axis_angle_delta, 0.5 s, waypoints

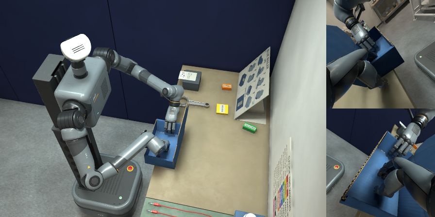R 433 -41 821, 0 -9 -100, 10 99 -9, 32, tips 17 23 123, 26 71 125, 6 71 124, -15 71 121. L 446 149 831, 2 -6 -100, 2 100 -6, 49, tips 17 -20 124, 27 -86 125, 6 -86 124, -16 -84 121. Base. Camera 709 -998 2406, -16 62 -77, 97 23 -2

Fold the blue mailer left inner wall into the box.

right position: -0.2 -0.3 -0.9; rotation: -0.95 0.29 0.11 1.2; gripper: 3.4; thumb: 0.0 0.0 0.0; index: 0.0 0.5 0.1; middle: 0.0 0.0 0.0; ring: 0.0 0.0 0.0
left position: 0.1 0.0 0.1; rotation: 0.64 0.68 0.36 0.2; gripper: 4.3; thumb: 0.0 -0.6 0.0; index: 0.0 -0.1 0.0; middle: 0.0 0.1 0.0; ring: 0.0 0.1 0.0
base: 0.0 0.0 0.0
